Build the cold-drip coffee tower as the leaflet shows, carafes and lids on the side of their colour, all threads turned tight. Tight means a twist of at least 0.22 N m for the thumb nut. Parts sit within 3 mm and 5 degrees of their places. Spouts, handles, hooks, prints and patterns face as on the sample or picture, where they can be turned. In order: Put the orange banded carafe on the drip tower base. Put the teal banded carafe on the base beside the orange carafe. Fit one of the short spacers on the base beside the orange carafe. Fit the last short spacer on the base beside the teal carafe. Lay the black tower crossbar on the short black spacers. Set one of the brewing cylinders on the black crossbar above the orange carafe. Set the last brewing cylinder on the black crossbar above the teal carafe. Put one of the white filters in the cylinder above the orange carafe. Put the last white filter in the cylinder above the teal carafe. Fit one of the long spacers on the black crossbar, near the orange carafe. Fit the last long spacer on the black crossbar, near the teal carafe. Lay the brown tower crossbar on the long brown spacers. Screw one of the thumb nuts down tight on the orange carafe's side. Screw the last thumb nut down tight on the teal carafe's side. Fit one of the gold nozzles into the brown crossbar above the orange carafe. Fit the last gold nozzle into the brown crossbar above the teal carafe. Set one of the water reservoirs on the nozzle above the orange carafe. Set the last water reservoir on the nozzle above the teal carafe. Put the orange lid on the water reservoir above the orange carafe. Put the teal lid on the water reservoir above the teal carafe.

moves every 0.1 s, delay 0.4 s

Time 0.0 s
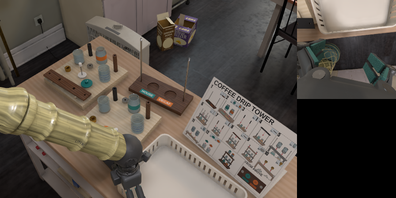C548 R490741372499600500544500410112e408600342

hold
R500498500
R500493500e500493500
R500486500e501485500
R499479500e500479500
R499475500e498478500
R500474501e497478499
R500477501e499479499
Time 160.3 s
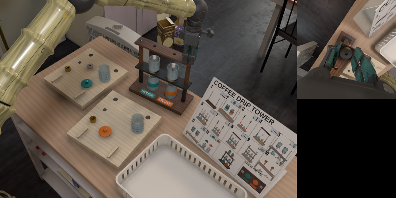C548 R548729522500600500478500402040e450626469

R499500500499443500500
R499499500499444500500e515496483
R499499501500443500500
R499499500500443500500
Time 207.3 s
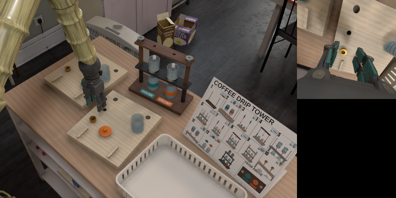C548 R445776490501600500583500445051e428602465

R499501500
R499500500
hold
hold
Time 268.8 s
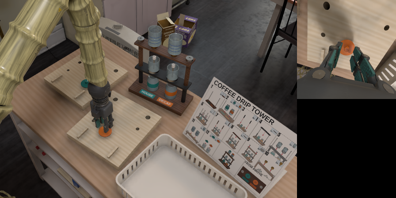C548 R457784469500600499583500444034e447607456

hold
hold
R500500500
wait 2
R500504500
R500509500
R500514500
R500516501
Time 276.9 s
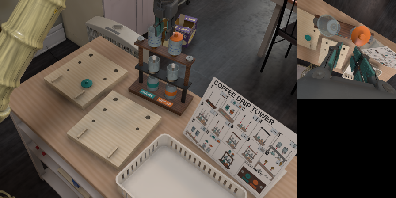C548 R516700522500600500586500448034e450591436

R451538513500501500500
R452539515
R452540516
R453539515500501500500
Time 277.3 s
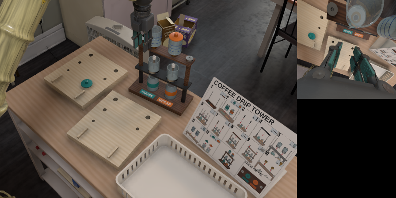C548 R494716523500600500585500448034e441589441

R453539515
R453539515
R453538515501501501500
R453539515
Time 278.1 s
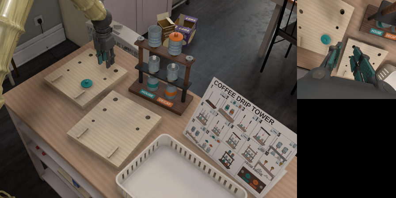C548 R452751535500600499584499445034e422601466

R474536508
R485529505
R492521502
R497512500
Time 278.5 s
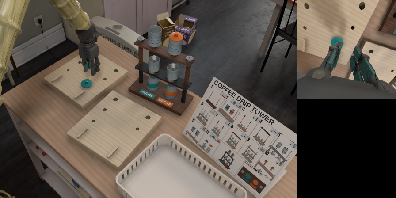C548 R433769541500600499584499445034e412612478

R499505499
R500501500
R500500500500501500500
hold
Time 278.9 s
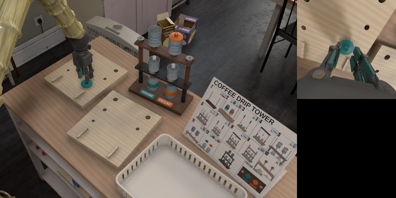C548 R426783544500600499584499445034e408622485

hold
R500503500
R500508500
R500514500
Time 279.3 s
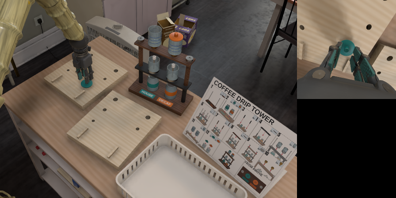C548 R425784544500600499583499445034e408623486

R499517500
R499513500
R500507500500500500472
hold
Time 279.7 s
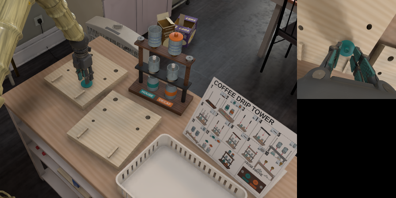C548 R425786544500600499583499444034e408624486

R500500499
hold
hold
hold
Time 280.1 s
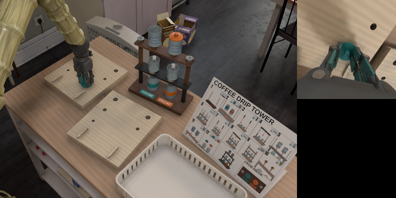C548 R425791544500600499583500445032e409629488

R500499500
R500497500
R500493500
R502484500
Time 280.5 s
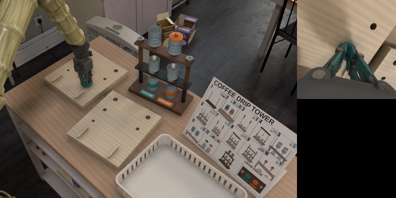C548 R425791544500600499583499445011e409629488

R506473500
R513461499
R521453499
R527448499500499500500e516467475
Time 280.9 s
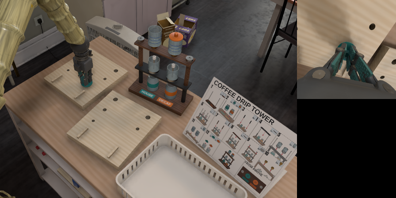C548 R426789544500600499583499445011e409628488

R531447499
R533447500
R533448500500499500500
R533447500
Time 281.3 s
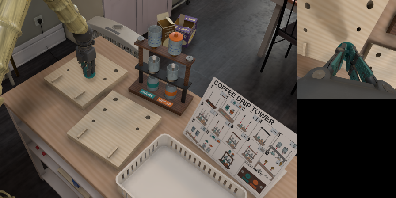C548 R433771544500600500583500445011e411616481

R534447500
R534447500499499500500
R534448500
R534448499
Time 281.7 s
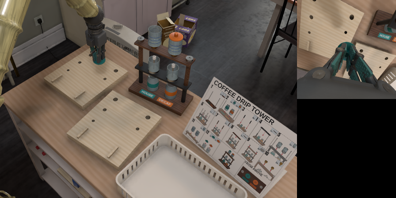C548 R447748544500600500584500446011e418603469

R535448499500499500500
R536449499
R538451500
R542454500
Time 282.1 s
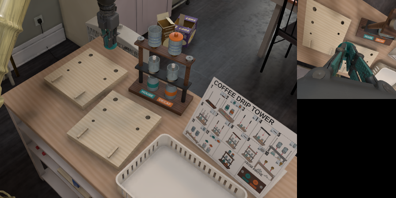C548 R462725544500600499585500447011e424594459

R545459500500499499500
R548471500
R550484499
R548499500
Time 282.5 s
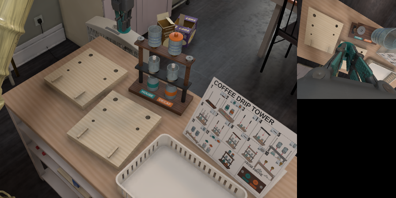C548 R479702544499600500585500447011e430589450

R541510500
R526517500
R513518500
R503513500
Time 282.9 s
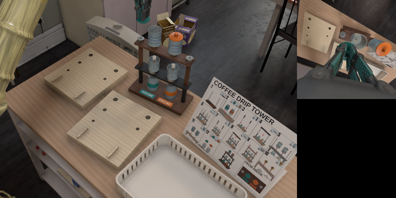C548 R500691544500600500586500448011e439592447

R499508500
R499505500
hold
hold
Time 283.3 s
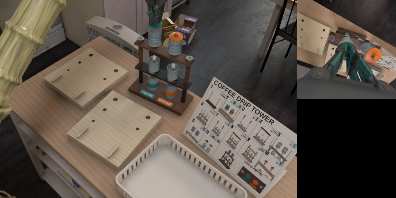C548 R510698544500600499586500448011e447600450

hold
hold
hold
R499500500
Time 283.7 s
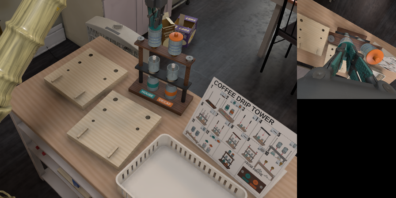C548 R510700544500600500586500448011e447601451

hold
R499500500
hold
hold
R499501500
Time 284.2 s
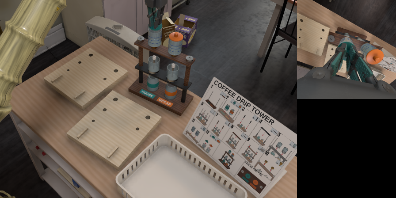C548 R510700544500600500586500448011e447601450

R499503500
R499504500
R499504500
R499504500
R499504500
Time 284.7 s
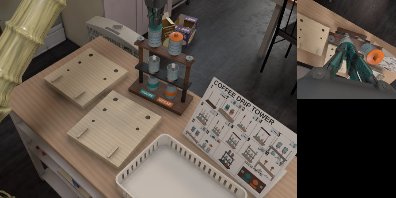C548 R510701544500600500586500448011e447601451

R499504500
R499505500
hold
R499501500
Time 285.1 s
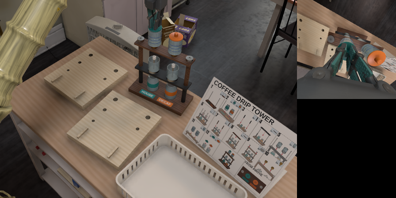C548 R510703544500600500586500448011e448602451

hold
hold
R500500500500499500516
hold
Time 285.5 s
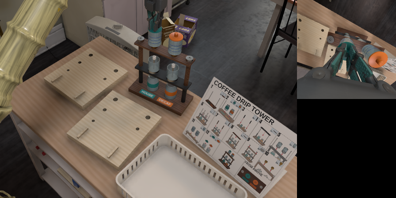C548 R510704544500600500586500448011e448602451

R500500500500500500500
R499500500
R499498500
R499494500
R499484499
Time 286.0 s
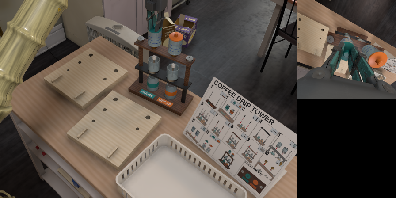C548 R510704544500600499586500449028e448602451

R498473498500500500540
R494462493500500500540
R490456486500500500540
R487458481500500500540
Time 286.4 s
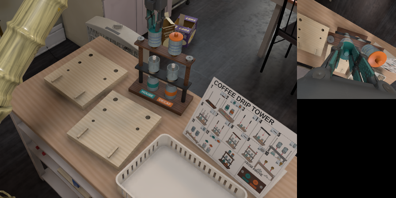C548 R510703544500600499586500449027e448602451

R486466479500500500540
R489475483500500500531
R492484488
R495492494
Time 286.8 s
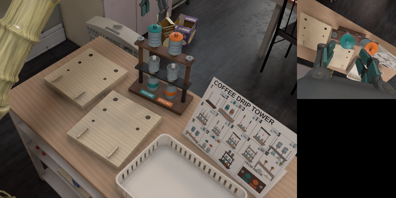C548 R507687540500600500586500449073e445594446

R497496497
hold
hold
hold
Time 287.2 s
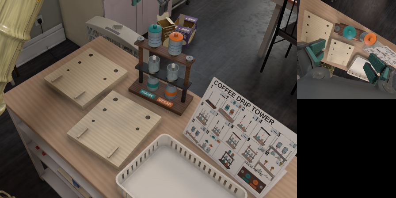C548 R503677533500600500586500449112e440585437

hold
hold
hold
hold
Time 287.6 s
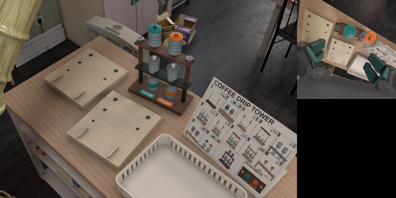C548 R503676533500600500586500449112e440584436

hold
hold
hold
hold
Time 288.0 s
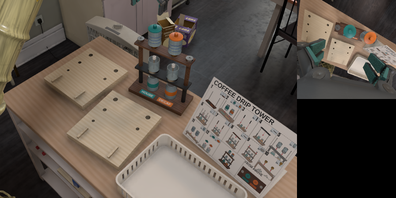C548 R503676533500600500586500449112e440584436

hold
hold
hold
hold
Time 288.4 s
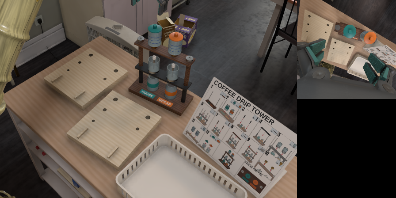C548 R503676533500600500586500449112e440584436

done
